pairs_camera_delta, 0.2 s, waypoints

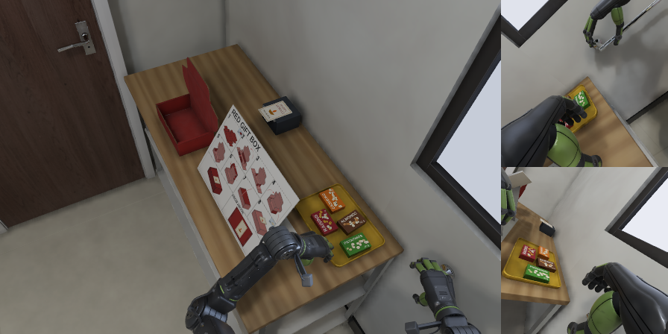R 450 311 1085, -2 16 99, 2 -99 16, 66, tips 15 6 124, 21 87 125, 4 87 125, -12 88 121, -27 90 109. L 176 272 1124, 2 60 80, -91 35 -24, 66, tips 15 -6 125, 21 -87 125, 4 -87 125, -13 -88 121, -27 -87 109. Base. Camera 1188, 3 -61 -79

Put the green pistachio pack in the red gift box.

R: position x=+1 y=+0 z=+0 rotation rx=+0.1 ry=-0.1 rz=+0.1 grip=+1 thumb thumb_x=+0 thumb_y=+0 thumb_z=+0 index index_x=+0 index_y=+0 index_z=+0 middle middle_x=+0 middle_y=+0 middle_z=+0 ring ring_x=+0 ring_y=+0 ring_z=+0 little little_x=-1 little_y=+0 little_z=+0 | L: position x=+29 y=-5 z=+13 rotation rx=+0.7 ry=-8.8 rz=-10.9 grip=-1 thumb thumb_x=+0 thumb_y=+0 thumb_z=+0 index index_x=+0 index_y=+0 index_z=+0 middle middle_x=+0 middle_y=+0 middle_z=+0 ring ring_x=+0 ring_y=+0 ring_z=+0 | base forward=+0 left=+0 turn_left=+0.0
